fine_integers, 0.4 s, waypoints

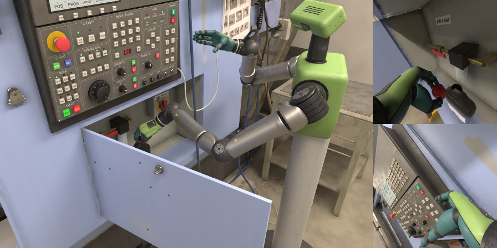R 487 50 709, 44 90 -3, 82 -39 42, 96, tips 15 -12 123, 21 106 124, 4 106 125, -13 107 122, -28 104 102. L 751 194 252, 37 -13 -92, -61 -78 -14, 30, tips 15 -22 124, 24 -69 125, 6 -65 125, -10 -43 56, -22 -42 51. Camera 99 1254 1069, 32 -80 -51, -93 -36 -1
48707,5013,70896,-14128,-13725,-18068,9600,1493,-1201,12307,2112,10563,12425,394,10632,12533,-1256,10667,12163,-2815,10435,10223,75118,19448,25190,-28923,10394,-6242,3044,1481,-2177,12392,2391,-6917,12543,629,-6526,12483,-1009,-4327,5585,-2182,-4151,5067

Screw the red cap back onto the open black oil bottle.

48716,4995,70894,-14128,-13723,-18068,9600,1492,-1200,12307,2112,10562,12425,393,10631,12533,-1256,10666,12164,-2815,10434,10224,75105,19414,25234,-28878,10382,-6290,1580,1780,-4674,11694,2169,-5330,12143,613,-5528,12082,-1024,-4353,5569,-2144,-4151,5064
